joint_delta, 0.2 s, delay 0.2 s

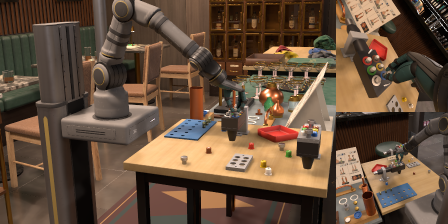R joints 19 17 16 113 47 20 -70, 529 38 126, 7 3 -100, 90 42 7, 6, tips 13 30 105, 20 48 106, 6 49 105. Torso joints 519. Base. Camera 857 -1341 488, -38 89 -25, 92 38 -3

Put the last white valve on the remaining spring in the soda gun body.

R511514513504520485473494t500501500i500499500m500499500
